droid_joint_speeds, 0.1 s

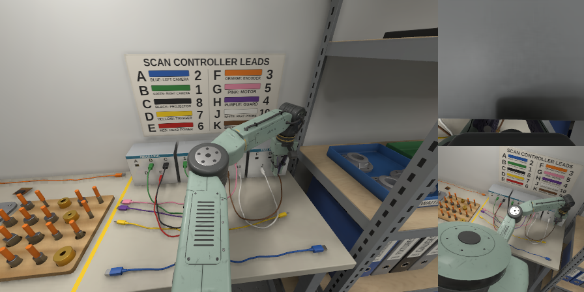R joints -2 104 89 62 -100 -96 -61, 790 -317 49, 5 0 -100, 1 -100 0, 11. Torso joints 597. Base. Camera 246 -10 490, 86 -10 -49, -11 -99 0

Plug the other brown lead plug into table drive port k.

[0.00, 0.00, 0.00, 0.00, 0.00, 0.00, 0.00, 0.81, 0.000, 0.000, 0.000, 0.00]
